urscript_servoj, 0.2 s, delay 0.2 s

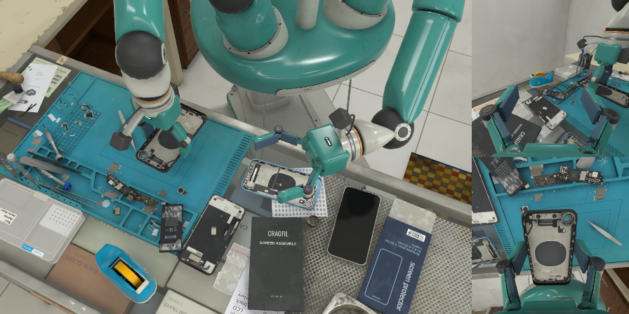R joints 28 5 110 -21 57 32, 360 -434 84, 1 -1 -100, -76 -65 0, 75. L joints -28 63 78 99 57 -138, 521 -296 154, 0 -100 0, -100 0 0, 96. Torso joints 443. Camera 849 -438 802, -49 14 -86, 33 94 -4
servoj([0.4940, 0.0829, 1.9156, -0.3747, 0.9921, 0.5503]) # right
rq_move(56) # right
servoj([-0.4967, 1.0986, 1.3536, 1.7206, 0.9864, -2.4070]) # left
rq_move(1) # left
set_torso([0.443])

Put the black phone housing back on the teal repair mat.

servoj([0.6012, 0.0741, 2.0766, -0.3963, 0.8200, 0.3611]) # right
rq_move(81) # right
servoj([-0.4969, 1.0980, 1.3547, 1.7216, 0.9855, -2.4079]) # left
